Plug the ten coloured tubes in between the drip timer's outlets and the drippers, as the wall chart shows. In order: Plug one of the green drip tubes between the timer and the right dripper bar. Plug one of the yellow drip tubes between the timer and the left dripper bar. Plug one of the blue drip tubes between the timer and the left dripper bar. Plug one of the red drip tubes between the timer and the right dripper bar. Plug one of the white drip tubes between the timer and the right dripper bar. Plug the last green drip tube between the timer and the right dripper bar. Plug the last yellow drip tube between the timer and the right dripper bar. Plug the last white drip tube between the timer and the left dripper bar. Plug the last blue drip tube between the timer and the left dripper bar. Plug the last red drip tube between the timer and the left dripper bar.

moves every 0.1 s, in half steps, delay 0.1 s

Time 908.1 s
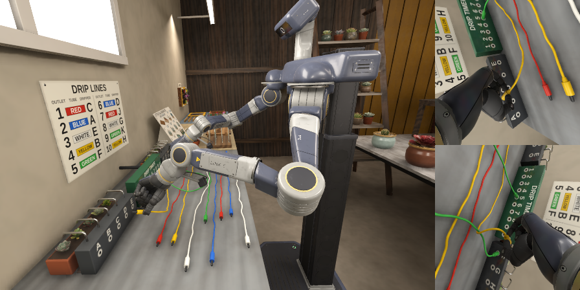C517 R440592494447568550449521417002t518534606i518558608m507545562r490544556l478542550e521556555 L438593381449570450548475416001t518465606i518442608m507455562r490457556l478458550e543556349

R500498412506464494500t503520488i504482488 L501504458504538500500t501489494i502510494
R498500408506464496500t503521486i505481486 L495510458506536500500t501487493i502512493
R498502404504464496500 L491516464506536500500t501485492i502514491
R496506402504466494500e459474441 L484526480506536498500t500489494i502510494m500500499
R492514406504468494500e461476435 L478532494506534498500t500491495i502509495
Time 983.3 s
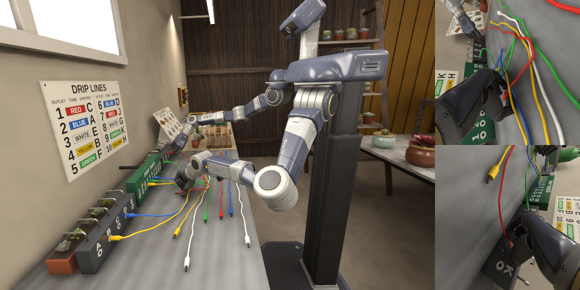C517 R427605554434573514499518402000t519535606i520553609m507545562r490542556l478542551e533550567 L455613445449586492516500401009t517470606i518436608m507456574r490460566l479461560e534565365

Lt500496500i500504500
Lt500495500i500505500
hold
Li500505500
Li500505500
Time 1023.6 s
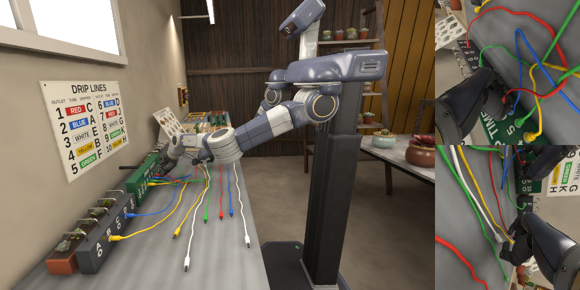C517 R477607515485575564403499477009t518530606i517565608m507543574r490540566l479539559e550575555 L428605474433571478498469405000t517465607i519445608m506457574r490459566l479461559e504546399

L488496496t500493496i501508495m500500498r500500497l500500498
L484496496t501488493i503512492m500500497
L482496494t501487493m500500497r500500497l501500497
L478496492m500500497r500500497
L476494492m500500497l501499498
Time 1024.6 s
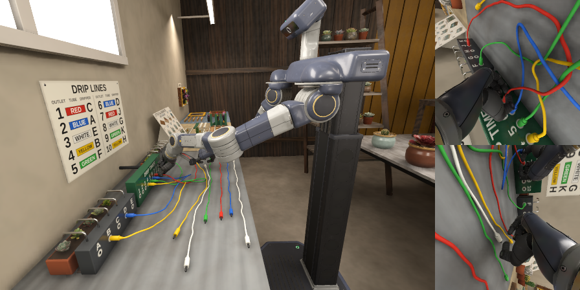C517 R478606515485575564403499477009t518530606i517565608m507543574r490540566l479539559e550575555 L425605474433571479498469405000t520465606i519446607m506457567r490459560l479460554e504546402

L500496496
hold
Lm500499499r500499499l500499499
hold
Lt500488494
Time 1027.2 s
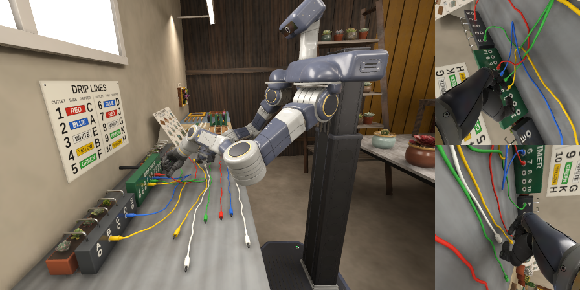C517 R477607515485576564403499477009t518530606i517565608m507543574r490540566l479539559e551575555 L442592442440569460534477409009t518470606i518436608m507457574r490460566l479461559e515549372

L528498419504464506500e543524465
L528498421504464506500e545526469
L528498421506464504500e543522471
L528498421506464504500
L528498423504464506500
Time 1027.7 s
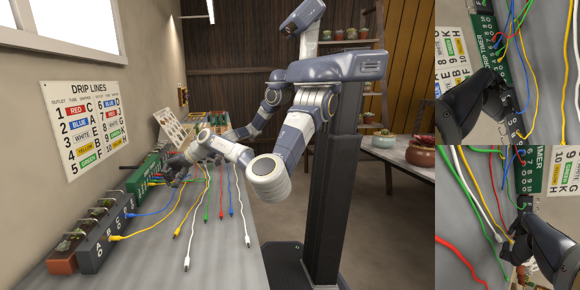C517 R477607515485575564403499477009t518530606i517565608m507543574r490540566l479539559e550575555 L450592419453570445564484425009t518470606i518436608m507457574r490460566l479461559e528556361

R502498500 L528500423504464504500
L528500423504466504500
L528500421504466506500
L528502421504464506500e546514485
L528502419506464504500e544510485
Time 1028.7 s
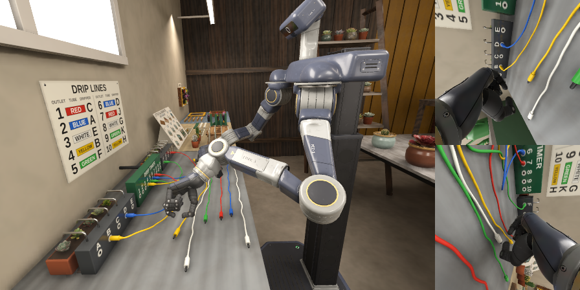C517 R477606515485575564403499477009t518530606i517565608m507543574r490540566l479539559e550575555 L467594374489574433598497480009t518470606i518436608m507457574r490460566l479461559e556566353

L530532415504472504500
L527544429504476502500
L517546456502486502500
L510542478
L506526494
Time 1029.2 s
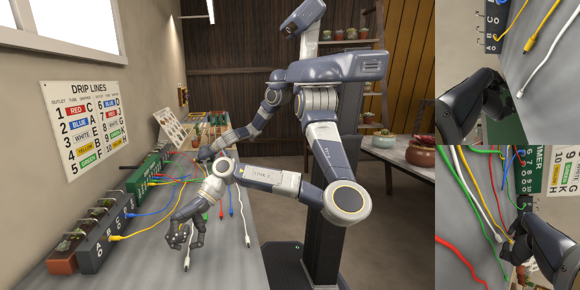C517 R477606515485575564403499477009t518530606i517565608m507543574r490540566l479539559e550575555 L474605355500576435600500500009t518470606i518436608m507457574r490460566l479461559e570570354

hold
hold
hold
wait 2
R502508500 L500508502500498500500
R502518500 L500516502500496500500
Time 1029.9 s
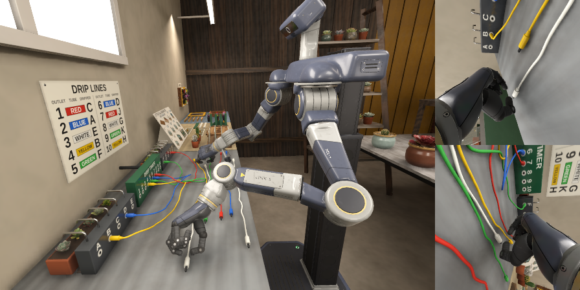C517 R477607515485575564403499477009t518530606i517565608m507543574r490540566l479539559e550575555 L474607355500575434600500500009t518470606i518436608m507457574r490460566l479461559e571571354

R502526502 L500524504500496500500e492506506
R502528502 L500526502500496500500e494504506
R502524502 L502522500e498506506
R502518500 L502518500e500506506
R502510500 Le500504504
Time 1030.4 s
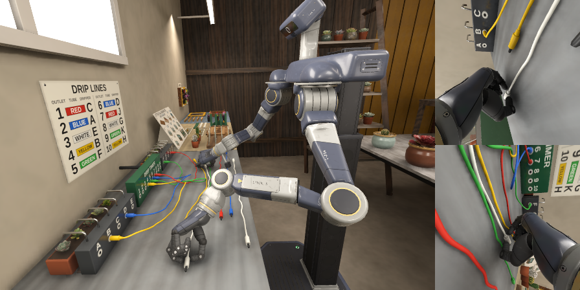C517 R477613515485575564403499477009t517530606i517565608m507543574r490540566l479539559e552576555 L474613355502575434600500503009t518470606i518436608m507457574r490460566l479461559e570572356

R500508502500500498500 L502506502500500500500
Ri500499500 Lt500500501
Ri500499500
R502508500t501503501i501496500 Lt500497501i500504501
Rt501504501i501495500 Lt501496501
Li501505500
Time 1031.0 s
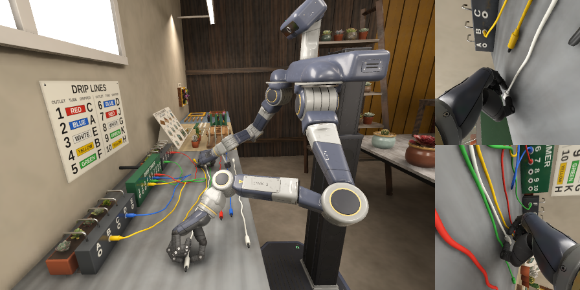C517 R477613515485575564403499478009t517530606i518565608m507543574r490540566l479539559e552577555 L474613355502575434600501503008t517469606i518436608m507457574r490460566l479461559e570573357

Rt501504500i501495500 Lt501497500i501505500
Ri501495500 Li501505500
Ri501495500 Li501505500
R504510502t501498500i501494500 Lt500501500i500505500
Lt500500499i500502499
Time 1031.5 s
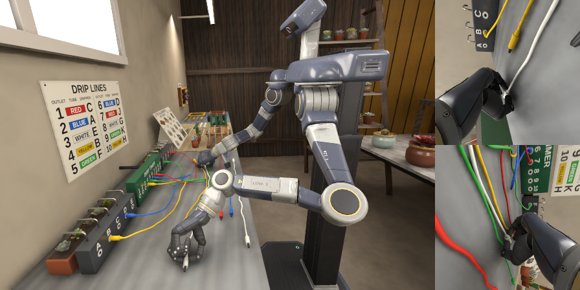C517 R477613515485576564403499477004t516534607i518562608m507543574r490540566l479539559e552577555 L474613355501575434600501503002t517465607i518440608m507457574r490460566l479461559e570573357

Rt501497500i501495500 Lt501495497i501506497m500500497r500500498l500500498
Ri501495500 Lt502490495i502509495r500500497
Ri501495500 Lt502490495i502510495m500500497l501500497
Ri501494500 Li502511495m500500497r500500497
R506510502 Lm500500497r500500497l501499498
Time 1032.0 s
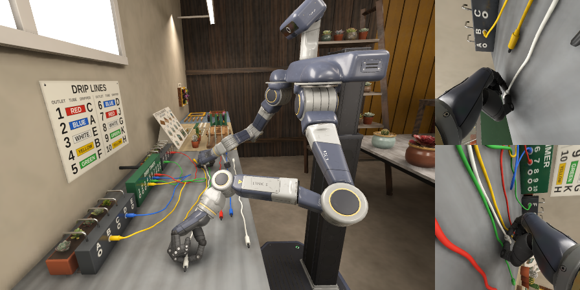C517 R477613515484575564403499477005t517531606i518559608m507543574r490540566l479539559e552577555 L474613355501575434600501503001t517465605i518441607m507457571r491460563l479461557e570573357

Ri501494500 Lm500500497l501499498
Lm500500497r500500497l500500498
Rt501500500i500499499 Lm500500497l500500498
Rt501505498i501495497m500500499r500500499l500500499 Lm500500497r499499497l500500498
Rt502509496i502491495m500500497r500500497l500500497
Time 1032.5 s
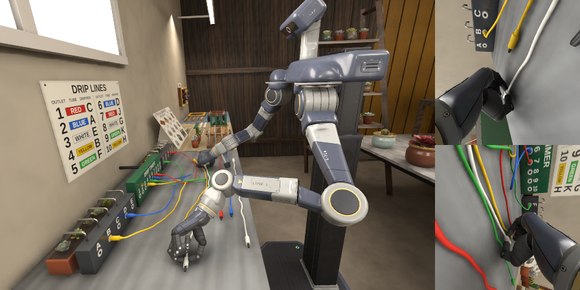C517 R477613515484576564403499477004t517531606i518557608m507543574r490540566l479539559e552577555 L474613355501575434600501503001t517465605i518441607m507457567r491460559l479460554e570573357

Rt502512495i503488494 Lm500499498l500499498
Rm500500497r500500497l501501497
Rm500500497r500500497l501501498 Lm500499498r500499499l500499499
R510518494m500500497l501501498
R510518494m500500497r500500497l500500498 L502504502
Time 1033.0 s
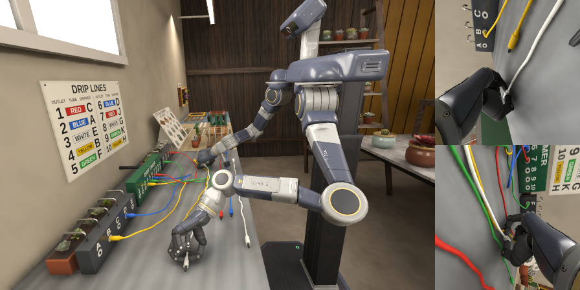C517 R476612516484575564402497479000t517534606i526554607m507543570r490540562l479540555e552576555 L474613355502575434600501503001t517465606i518441607m507456563r490459557l478459551e570573357

R510512494 L502500502m500499500r500499499
R510506492t502510495i495490495m500500497r500501497l500500498 L502492502
R508496492 L502482504
R506486494 L502474502t500493497i501507497r500499499
R504478496t503511494i495489493m500501498r500501498l500501499 L502472502t500496498i501504498
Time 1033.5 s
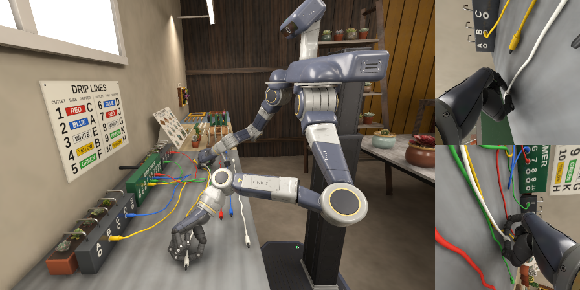C517 R477611515485576563402499478000t516535606i526554608m507543565r490541558l479540553e552577555 L474612356502575434600500503002t518465606i518442607m507455563r490458556l478459551e570573356

R502474498t503509495i495490494 L502474504
R502482500t503506498i496492496l500501499 L502484504
Rt502505497i500491495m500501499r499501499
hold
L502500500
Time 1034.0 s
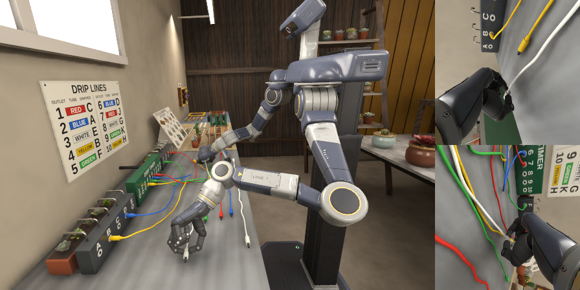C517 R478607514485576564403500477002t517534607i518556610m507544563r490542556l478542551e550576554 L474607356502575434600500503002t518465606i519441608m507455563r490457556l478459551e569572355

Ri502492495r500501500
hold
hold
R500502502
hold
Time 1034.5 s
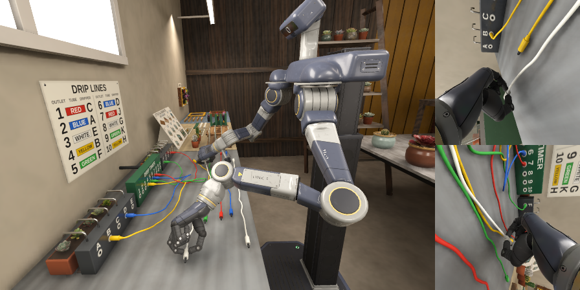C517 R478607514485575564403500477002t517534607i519556609m507545563r490543556l478542551e550576554 L474607356502575434600500503002t518465606i519441608m507455563r490457556l478459551e569572355

hold
hold
R498490502500496500500t501509495i501490494 L494484520500504500500t500493497i501507497r500500501
R492478504500492498500t502511495i502488493 L487468544498510500500t500492496i501508496e468492495
R486472506502486494500t502511494 L481460566496518498500t501490495i502510495e454488495
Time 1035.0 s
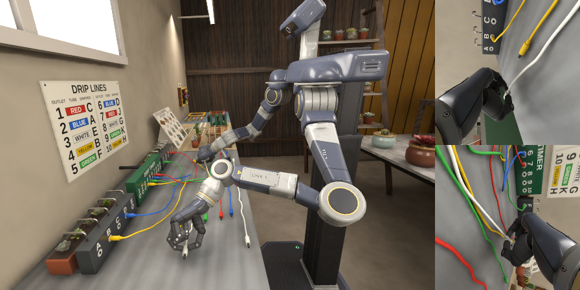C517 R477606514484575564403500475002t517534607i518556609m507545563r490543556l478542551e550576555 L473605359501575434600500501002t517465606i518442608m507455563r490457556l478459551e568571355

R482468506502478492500 L476462581496526496500r499500500e446486497
R478466508502474492500 L472466589496530494500e442484501
R474470511504472492500t502512493i503487492 L472470591494534494500e440484505
R472474511504472494500t502514492i503485490 L474478591494536496500e444486507
R472478513504472494500t503516491i504483489 L476484589494534496500e446486509
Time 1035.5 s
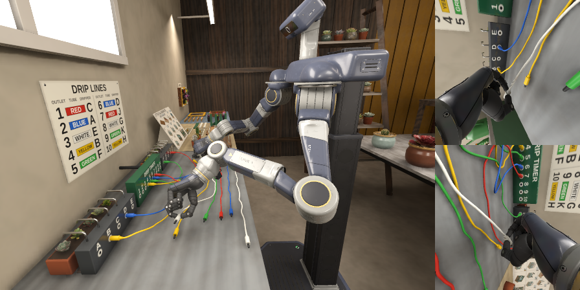C517 R470598516476575562411509455002t517534607i518556609m507545563r490543556l478542551e547569561 L465596382486572432596495474002t517465606i520442608m507455563r489457556l478459551e554568355

R472480513504470494500t503519489i504481487 L478488586496534496500e448484511
R470484515504470496500t503520487i504480485 L480490584496536496500
R470488515502472498500t503522485i505478483 L482494582494536494500
R472492515502472498500e501462528 L482494580494536494500
R472494515502470498500 L482494580496536496500
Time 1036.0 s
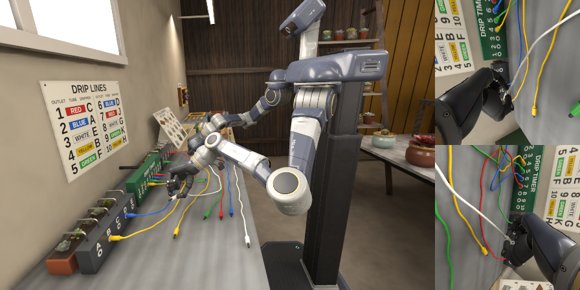C517 R461594520463574556427514433002t516534607i519556610m507545563r490543556l478542551e546559569 L458593405467570436582488444002t517465606i520442608m507455563r489457556l478459551e540563358

R472496515500470498500t504522486 L484496580496536496500t502489495i501511494
R472496515498472500500 L484498580496534496500t502490496i501510495e452478523
R472496517498472502500 L484496580496534496500t502489495i501511494e450474525
R472498517498470502500 L484496580494536496500t502487493i502512492
R472498515496470504500 L484498580494536496500t502485491i502514490
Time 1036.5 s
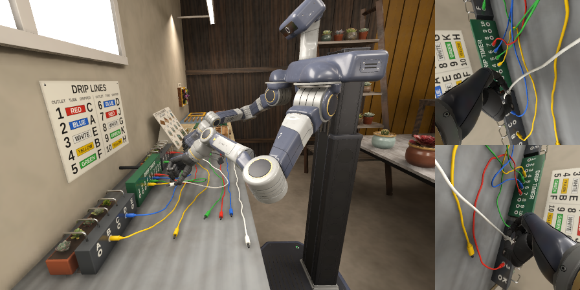C517 R453593523451574546446515417001t515534607i519557610m507545563r490543556l478542551e547549576 L452592426452569445562482423002t518465607i519442608m507455563r489457556l478459551e527558364

R470498517494470504500 L484498582496536494500t502483490i501516489
R470502517494470502500 L484498584496536494500t503482490i499517488
R468504515492472502500 L482498588496536496500t504480488i502520486e455470545
R468506513492472504500t505520488i504479484 L480500590496534496500t504479487e455468551
R468512511492470504500t505515491i503483488m500500499r500501499l500500499e488528484 L480502590496534496500t503479486
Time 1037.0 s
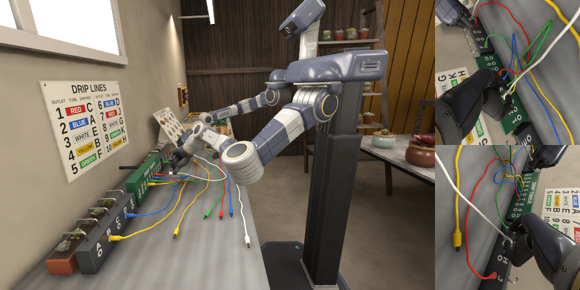C517 R443594527438574525473509404001t515535606i519557610m507545563r490543556l478542551e545539579 L446592453438569462528474408002t518465607i518442608m507455563r489457556l478459551e514551375

R470520507490470502500t504511494i502487491e485550474 L478504592496534496500
R474526501490472502500t504510495i502487492r500500499e481556466 L474506593496532496500
R478530498492474502500t504512493i502485490e477548464 L472512589496528496500
R480530496494484502500t503510494i501488492e473532469 L465532563498518498500
R480526496498494502500m500500501 L459550533500508500500
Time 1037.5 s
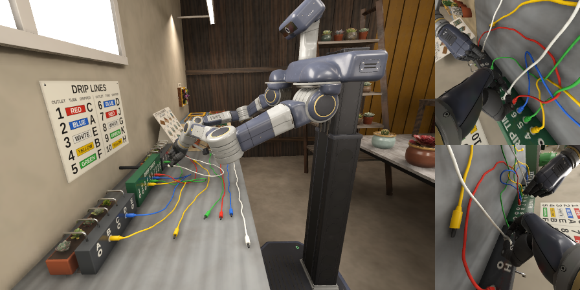C517 R434601528433574502497500400002t517534607i519556610m507545562r490543555l478542550e541550572 L438595478432570477500469405002t518465607i518442608m507455563r489457556l478459551e504544394

R482520496 L460548511
R488512496t501511494i503488493r500500501 L470536501
R496506498 L484520496
Lt502480487i504518488r500499499
Lt501484490i503514491m500500499l500499499
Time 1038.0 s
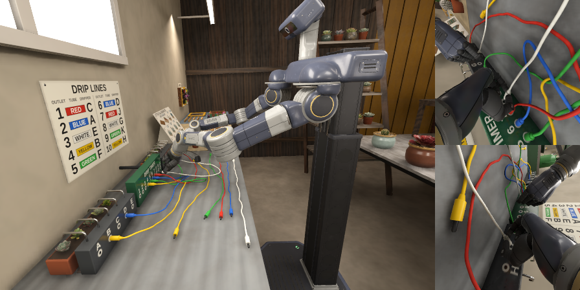C517 R431605528433574501498500400002t518533607i518556609m507545563r490543556l478542550e537553568 L429605481432570478499469405002t518465607i518442608m507455563r489457556l478459551e504546404

L504498496t501489493i502510494r500499498
Lt501490494i502509494r500500499
hold
hold
hold
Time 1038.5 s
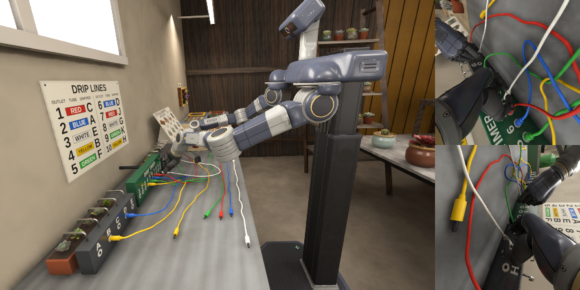C517 R431605528433574501498500400002t518533607i518556609m507545563r490543556l478542550e537553568 L430605481432570478499469405002t518465607i519442608m507455562r490457555l478458550e504547404

R502496498
R502494496
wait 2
R502498498
Rt500512493
R500498498500498498500 L502498498500502498500
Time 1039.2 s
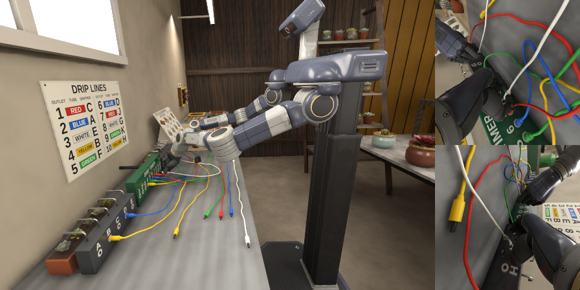C517 R431605528433574501498500400002t518533607i518556609m507545563r490543556l478542550e537553568 L430605481432570478499469405002t518465607i519442608m507455562r490457555l478458550e504547404

R494502494500496486500 L494498500500504488500
R488504492500496476500 L488496502500506480500
R486502492500498482500 L488496502500504486500
R488498496 L490496500
R492496498 L492496498
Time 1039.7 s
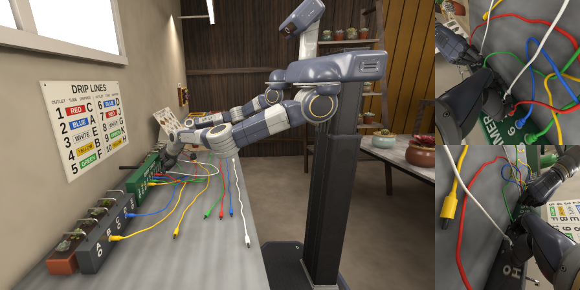C517 R428606527442581499501500400002t518533607i518556609m507545563r490543556l478542550e530549564 L427605482439576480493469405002t518465607i519442608m507455562r490457555l478458550e503545409

R494496498 L494496498
R494496498 L492498496
R494496498 L490498496
R494494498t500514492i503486492l501500501 L488498496t500488494i502510495m500500501r500500501
R492494498500500500500t500516490i503484490 L486498494t499486492i502512493
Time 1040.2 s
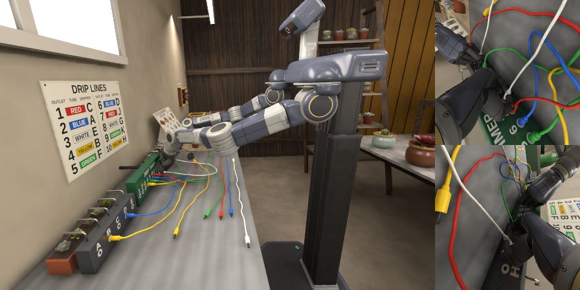C517 R426606527442582499501500400002t518533607i518556609m507545563r490543556l478542550e527549562 L425605482439576480492469405002t519465607i519442607m507455562r490457555l478458550e503544411

R488494500t501518489i504483489 Lt499484491i502514492l501501501
R486494498t500520487i504481487 Lt500482489i503516490
R488494498t501522486i505479486 Lt500480487i503517489
Rt501523485i505479485 Lt500479486i503519487
Lt501479486
